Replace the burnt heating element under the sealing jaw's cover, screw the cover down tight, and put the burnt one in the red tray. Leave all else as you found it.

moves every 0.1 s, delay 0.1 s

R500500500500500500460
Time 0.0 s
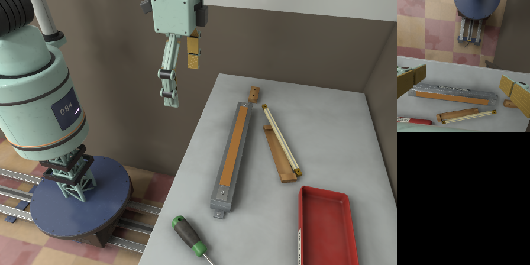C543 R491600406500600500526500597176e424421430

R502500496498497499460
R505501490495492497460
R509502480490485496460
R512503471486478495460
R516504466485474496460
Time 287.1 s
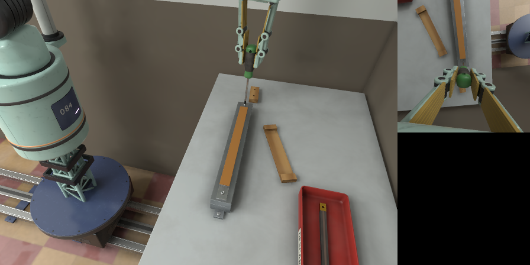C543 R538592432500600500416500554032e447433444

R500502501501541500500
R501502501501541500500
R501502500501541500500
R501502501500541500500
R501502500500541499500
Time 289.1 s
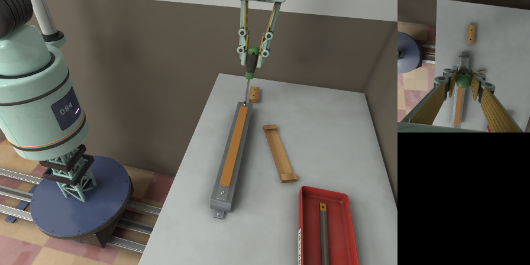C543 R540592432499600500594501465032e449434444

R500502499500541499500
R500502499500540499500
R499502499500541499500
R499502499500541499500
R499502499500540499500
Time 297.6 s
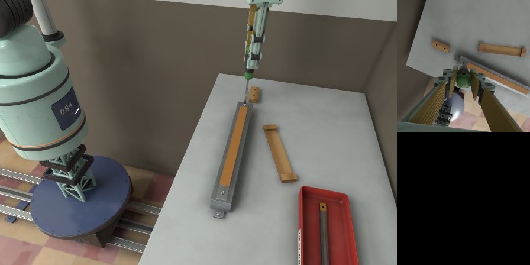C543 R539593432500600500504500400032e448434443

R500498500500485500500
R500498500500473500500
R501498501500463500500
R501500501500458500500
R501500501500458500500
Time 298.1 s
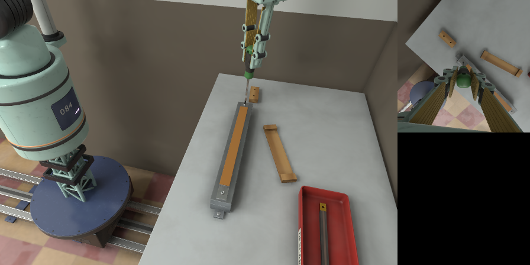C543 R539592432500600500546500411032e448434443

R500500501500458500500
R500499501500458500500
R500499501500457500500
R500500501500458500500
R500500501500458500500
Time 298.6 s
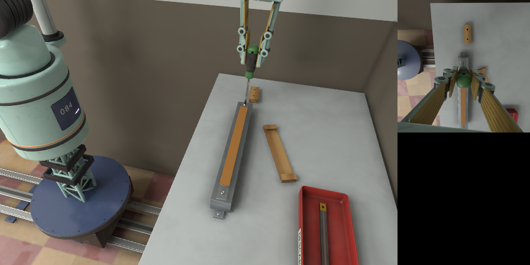C543 R539592432500600500595500468032e448434444

R500500501500458500500
R500500500500457500500
R500500500500457500500
R499500501500458500500
R499500501500458500500
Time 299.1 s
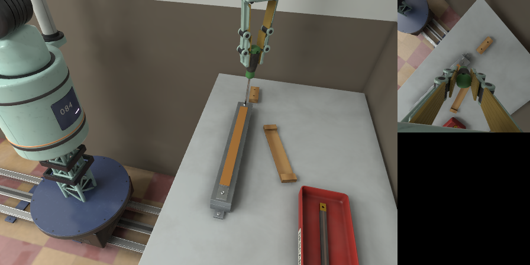C543 R539592433500600500590500543032e448434444

R499500501499457500500
R499500500500457500500
R499500500500457500500
R499499500500458500500
R499499500500458500500
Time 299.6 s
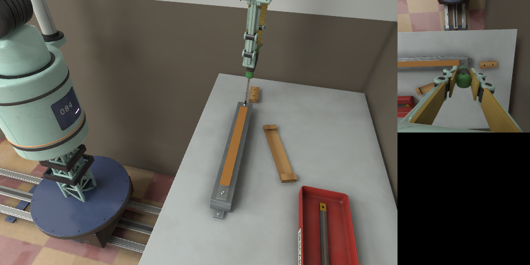C543 R539592433500600500534500594032e448433444

R499500500500458500500
R499500499500457500500
R500500500500457500500
R500500500500458500500
R500500500500458500500
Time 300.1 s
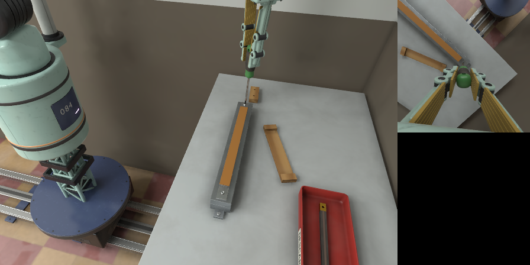C543 R538592433500600500459500591032e447433444

R499500499500457500500
R499500499500457500500
R499500499500458500500
R500500499500458500500
R500500499500457500500
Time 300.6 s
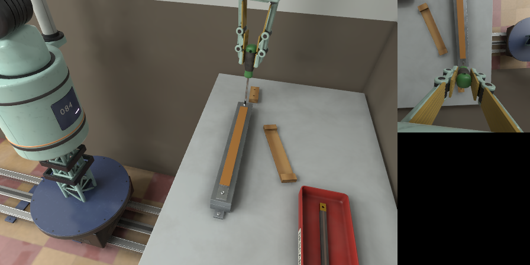C543 R538592432500600500407500537032e447433444

R500499499500459500500
R500499499500467500500
R500500499500476500500
R501502500500491500500
R500504500500506500500
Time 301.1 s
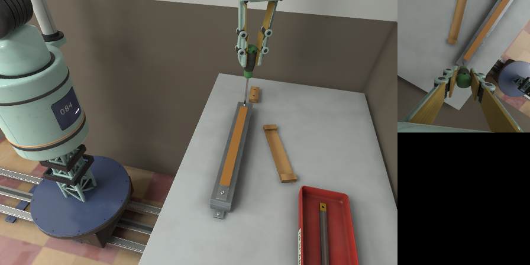C543 R538592432500600500402500479032e447433444

R500503501500522500500
R500502501500533500500
R500502501500539500500
R500502501500541500500
R500502501501541499500
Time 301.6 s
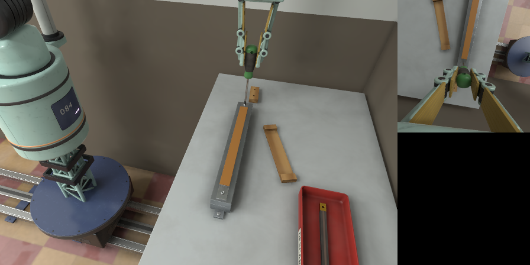C543 R538593432500600500404500527032e448433444

R500502501501541499500
R500502501500541500500
R501502501500541500500
R501502501500541500500
R500502500501541500500
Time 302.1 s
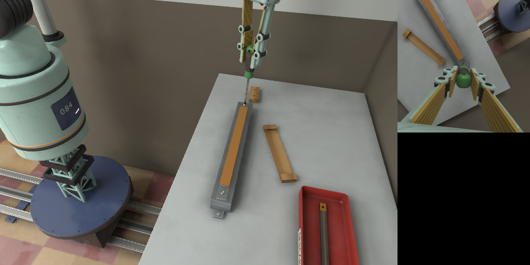C543 R538593433500600499447501585032e448433444

R500502500501541500500
R500502500501541500500
R501502500501541500500
R501502500501541500500
R501502500501541500500
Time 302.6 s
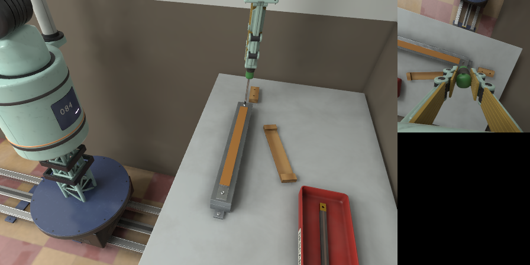C543 R539593433500600500524500597032e448434444

R501502501500541499500
R501502500500541499500
R501502500501541499500
R501502499501541499500
R500502499501541499500
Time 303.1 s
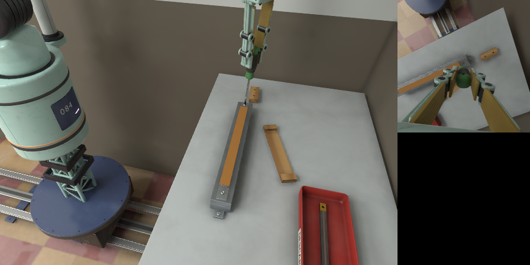C543 R539593433499600499583501556032e449434444

R501502500500541499500
R500502499501541499500
R501502499501541499500
R500502499501541499500
R500502499500541499500
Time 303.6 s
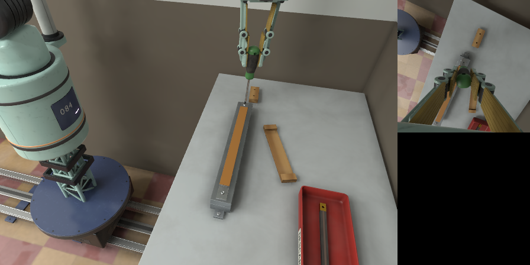C543 R539593432499600500600501494032e449434444

R500502499500541499500
R500502499500541499500
R500502499500541499500
R500502499500541499500
R500502499500541499500
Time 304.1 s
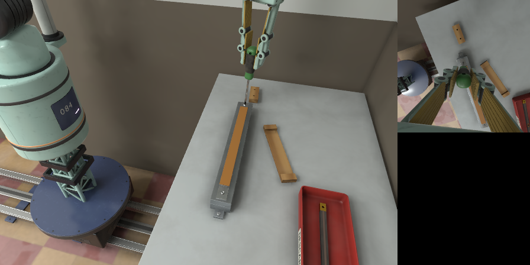C543 R539593432500600500565500424032e449434443

R500502499500541500500
R499502500499540500500
R499502500499534500500
R499502500500525499500
R499502499500513500500
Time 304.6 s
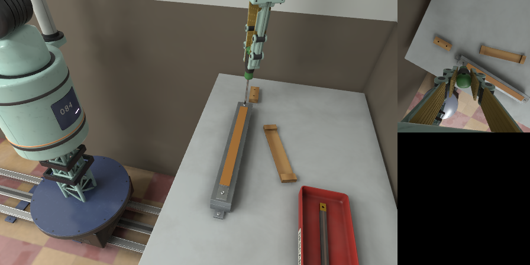C543 R539593432500600500508500400032e448434443

R500502500500505500500
hold
hold
R500500500500493500500
R500498500500485500500
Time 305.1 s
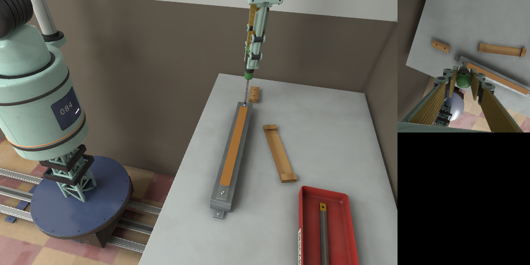C543 R539593432500600500505500400032e448434444

R500498500500473500500
R500498500500464500500
R501500500500459500500
R501500501500457500500
R501500501500457500500
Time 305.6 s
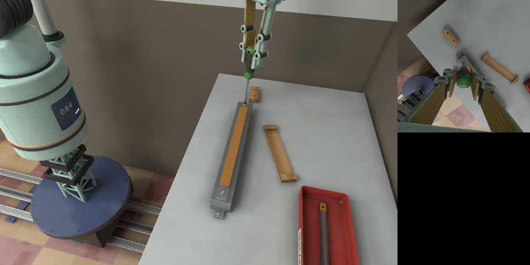C543 R539592432500600500565500424032e448434444

R500499501500458500500
R500500501500458500500
R500500501500458500500
R500500501500458500500
R500500501500457500500
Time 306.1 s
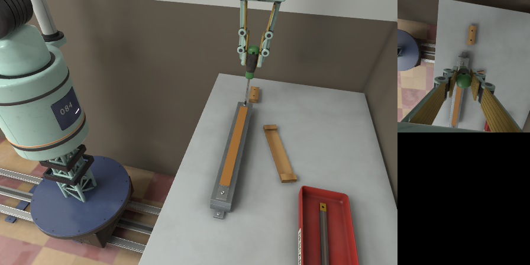C543 R539592432500600500600500490032e448434444

R500500501500457500500
R500500501500458500500
R499500500500458500500
R499500500500457499500
R499500500500457499500
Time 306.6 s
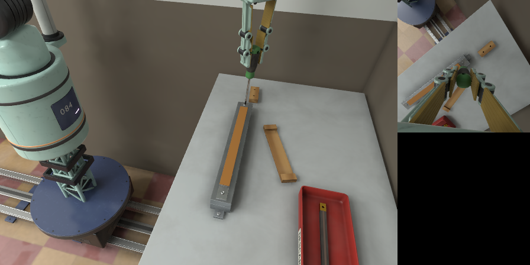C543 R539592433500600500583500556032e448434444

R500500501500458500500
R500500501500458500500
R499500500500457500500
R499500500500457499500
R499500500500457500500
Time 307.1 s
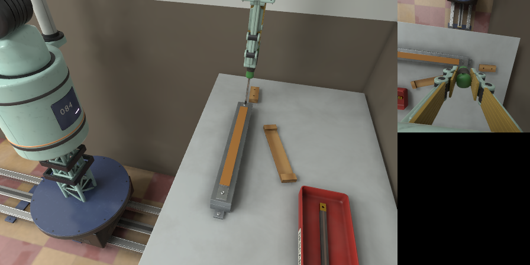C543 R539592433500600500519500598032e448433444

R499500500500458500500
R499500500500458500500
R499499499500457500500
R500500499500457500500
R500500499500457500500
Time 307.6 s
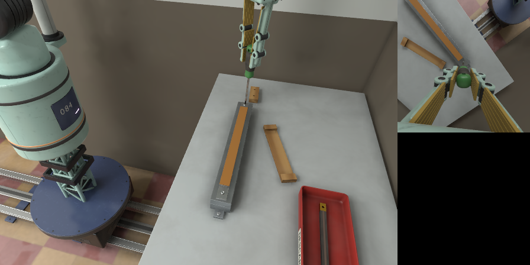C543 R538592433500600500445500584032e447433444

R499500499500458500500
R499499499500458500500
R500500499500458500500
R500500499500457500500
R500500499500459500500
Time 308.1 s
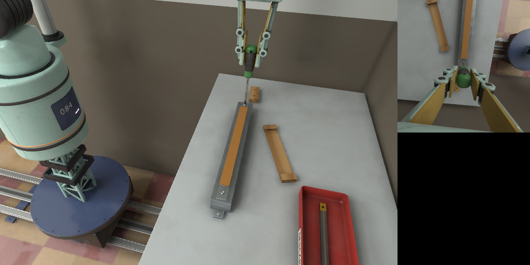C543 R538592432500600500402500522032e447433444

R500499500500466500500
R501500500499476500500
R500502500499491500500
R500504500500506500500
R500503500500522500500
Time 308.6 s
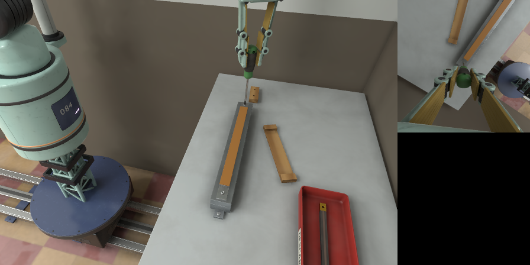C543 R538593432500600500401500483032e448433444

R500502501500534500500
R500502501500540500500
R500502501500541499500
R500502501501541500500
R500502501501541500500
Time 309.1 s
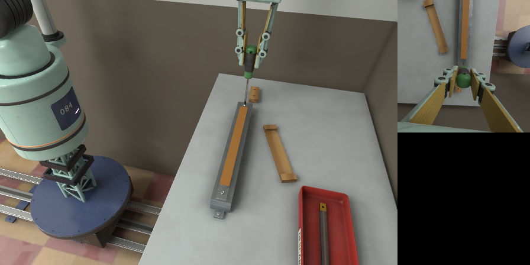C543 R538593432500600500412500548032e448433444

R500502501500541500500
R500502501500541500500
R501502501500541500500
R501502500501541500500
R501502500501541499500
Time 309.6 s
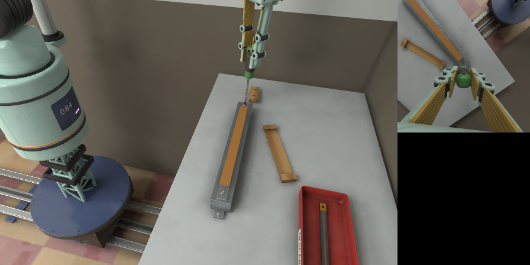C543 R539593433500600499467500594032e448434444

R500502500501541499500
R501502501500541499500
R501502501500541500500
R501502500501541500500
R501502499501541499500
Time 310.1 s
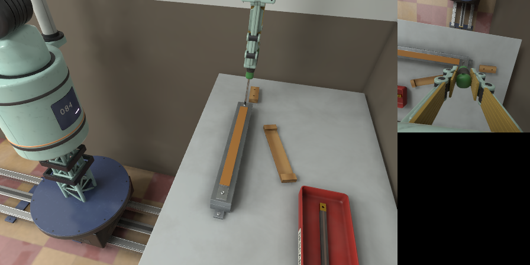C543 R539593433500600499531501595032e448434445

R501502499501541499500
R501502500501541500500
R501502500501541499500
R500502500501541499500
R501502500500541499500
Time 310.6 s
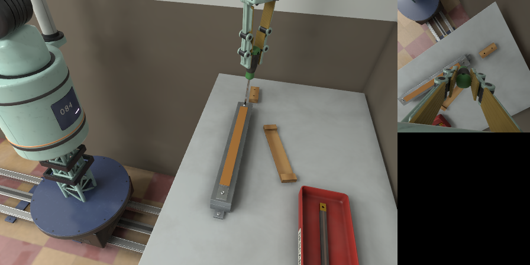C543 R539593433499600499587501550032e449434444

R501502499500541499500
R501502499501541499500
R500502499501541498500
R500502499500541499500
R500502499500541499500
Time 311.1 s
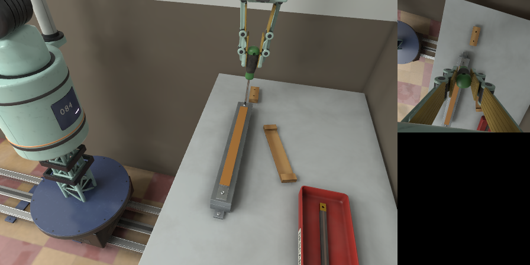C543 R539593432499600500598501480032e449434444

R500502499500542499500
R500502498500542499500
R500502499500541499500
R500502499500541499500
R499502499500541499500
